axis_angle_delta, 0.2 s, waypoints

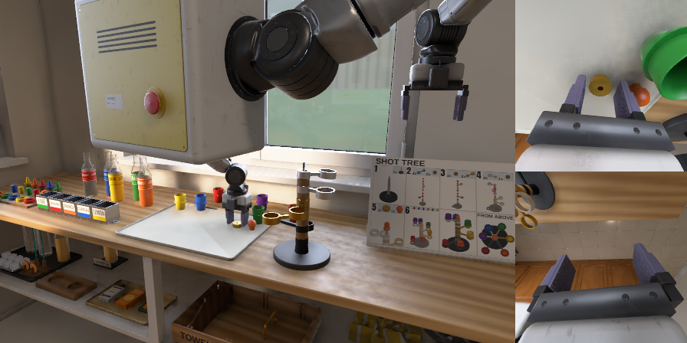R 398 -365 1238, 0 0 -100, 34 -94 0, 94. L 471 246 828, -1 0 -100, 19 -98 0, 47. Base. Camera -432 -508 1294, 78 58 -23, 59 -81 0

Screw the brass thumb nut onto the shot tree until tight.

right position: 0.0 0.0 0.0
left position: 0.1 0.0 -0.8; rotation: 0.16 -0.99 0.03 0.1; gripper: 3.0
base: 0.0 0.0 0.0
